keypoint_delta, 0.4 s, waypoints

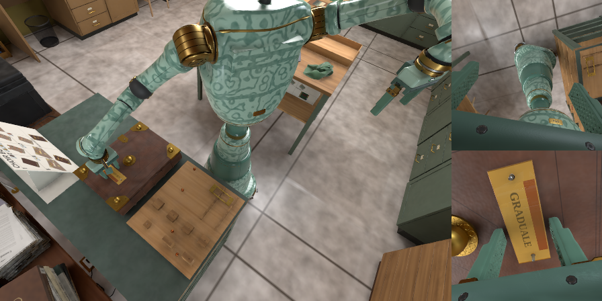R -435 913 454, -1 100 1, -59 0 -81, 53. L 502 409 443, 0 100 -1, -91 0 -42, 110. Base. Camera 1008, 7 84 54, 100 -8 0

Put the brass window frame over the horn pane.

R504493500497500496502500503 L500500500500500500500500500 B500500500
